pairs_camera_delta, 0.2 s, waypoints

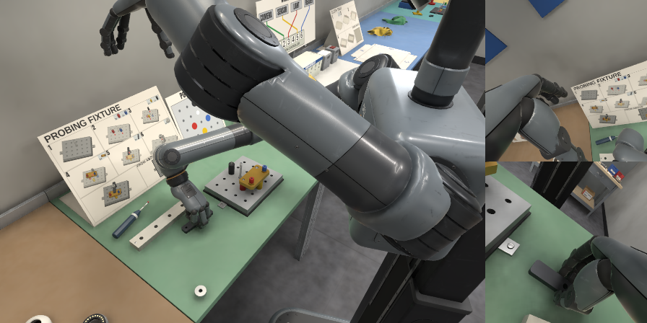R -140 176 996, -5 78 62, 73 46 -51, 22, tips 17 27 124, 25 66 125, 6 65 125, -13 40 67. L -211 -238 680, -4 78 63, 97 17 -14, 96, tips 17 13 122, 29 -106 123, 6 -107 125, -18 -107 121. Base. Camera 783, 4 -78 -63

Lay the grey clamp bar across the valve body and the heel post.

R: position x=-1 y=+2 z=+3 rotation rx=+0.1 ry=+0.1 rz=+0.0 grip=-16 thumb thumb_x=+1 thumb_y=+5 thumb_z=-2 index index_x=+0 index_y=-1 index_z=-1 middle middle_x=+0 middle_y=+0 middle_z=-1 ring ring_x=+0 ring_y=+0 ring_z=-1 | L: position x=-2 y=+0 z=+1 rotation rx=+0.0 ry=+0.1 rz=-0.1 | base forward=+0 left=+0 turn_left=+0.0
